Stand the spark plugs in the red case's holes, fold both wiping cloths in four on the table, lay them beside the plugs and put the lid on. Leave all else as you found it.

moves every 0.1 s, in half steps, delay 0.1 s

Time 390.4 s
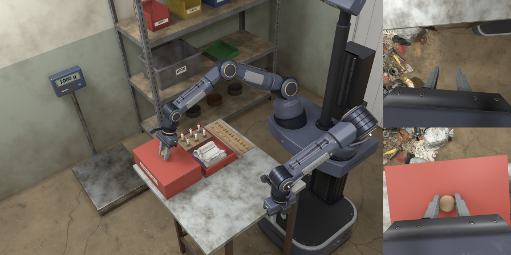C541 R438803548472594480443500582033e517725601 L553802452500600500590500543035e619710479

R502498501500500500490
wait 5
R502462501
R502424501
R503398499
R505402503
R512406507
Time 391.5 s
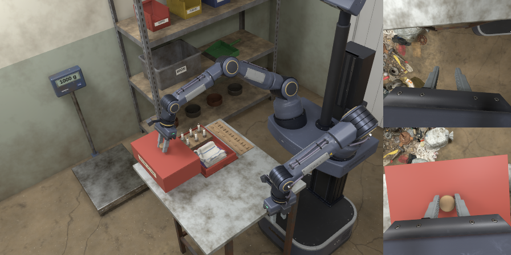C541 R438789548472594481443500582033e520721602 L553802452500600500590500543035e619710479

R525416516
R551446532
R574470549e547434564
R585488557e553436570
R585494557
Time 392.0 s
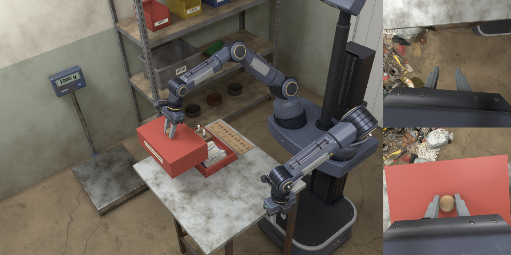C541 R452774557471594480443500582033e532704614 L553802452500600500590500543035e619710479

R585498557
R585498557
R584496554
R584496554
R576502550
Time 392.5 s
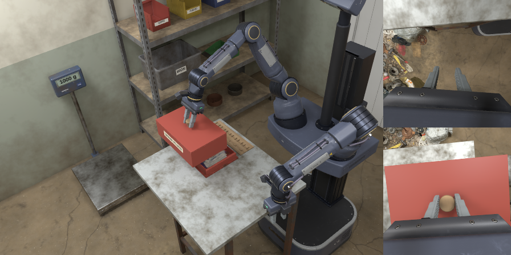C541 R472775570471594480443500582033e546694626 L553802452500600500590500543035e619710479

R567514545
R543534530
R522550514
R507560504
R504556502
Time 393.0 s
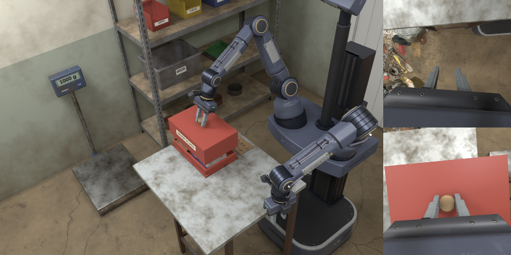C541 R483783577471594480443500582033e555691632 L553802452500600500590500543035e619710478

R503532504
R504508502
hold
hold
R500506500
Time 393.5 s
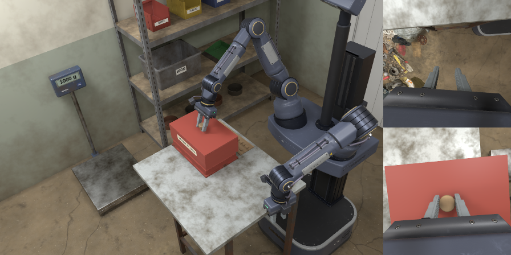C541 R484790577472594481443500582033e552692630 L553802452500600500590500543035e619710479

R500518500499498502500
R502526501
R504530502
R504532502
R503530499
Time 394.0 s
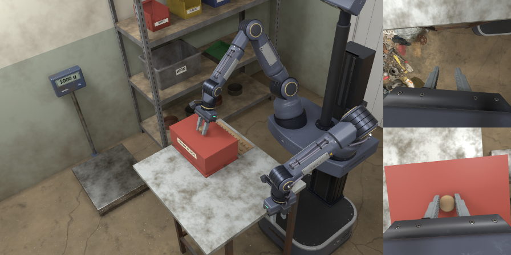C541 R483796577471594480442499582033e549693629 L553802452500600500590500543035e619710478

R502518501
hold
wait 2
R503498499
R503502499
R504504502
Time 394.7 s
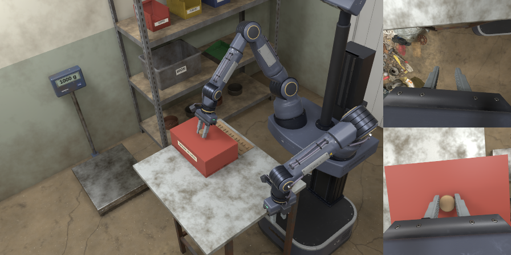C541 R483800577471594480442500582033e546694627 L553802452500600500590500543035e619710479

R504506502
R504506502
hold
R504504500501498498500
R502496501500500500500
hold
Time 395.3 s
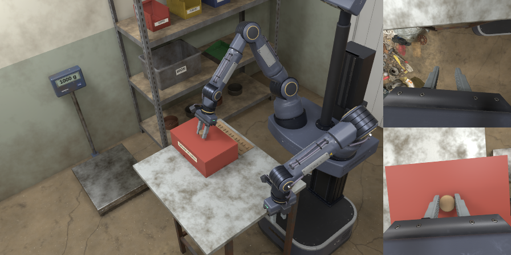C541 R483801577471594480443500582033e546695627 L553802452500600500590500543035e619710478

R502496501500498500500
hold
hold
hold
R504498500500500500527
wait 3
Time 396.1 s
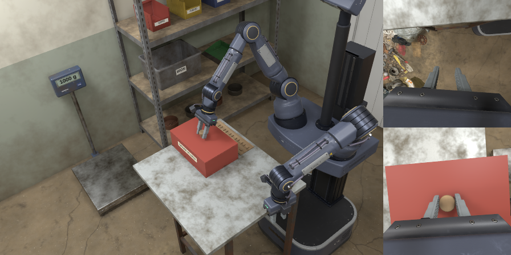C541 R483801577471594480442500582049e546695627 L553802452500600500590500543035e619710479

R502500501
hold
R504496502
R511462508
R523424517
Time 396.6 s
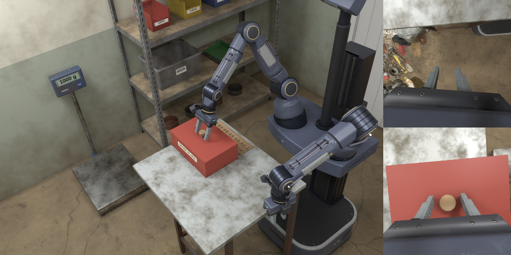C541 R484800577471594480442500582060e546695627 L552802452500600500590500543035e619710478

R536404526
R547410534
R553416537
R554424538
R538452527
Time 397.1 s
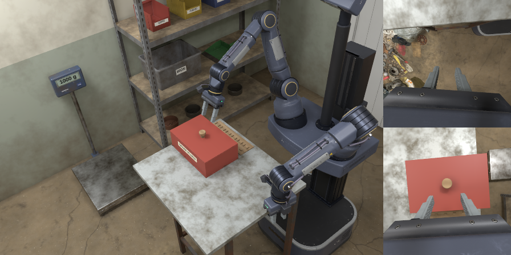C541 R494778585471593480442500582060e565688638 L553802452500600500590500543035e619710478

R517482511
R502498501
hold
hold
hold
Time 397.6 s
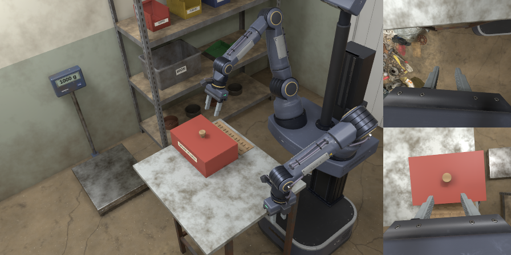C541 R497774587471594480442500582060e572687642 L552802452500600500590500543035e619710478

hold
R501498503
hold
hold
hold
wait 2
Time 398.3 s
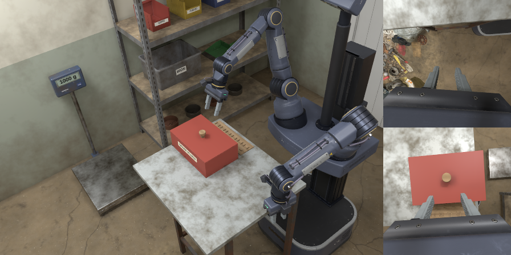C541 R497774587471594480442500582060e573687642 L553802452500600500590500543035e619710478

hold
hold
hold
hold
hold
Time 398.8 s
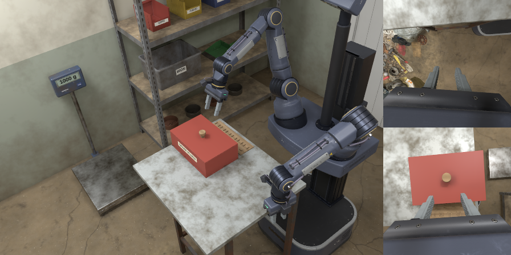C541 R497774587471594480442500582060e573687642 L553802452500600500590500543035e619710478

done
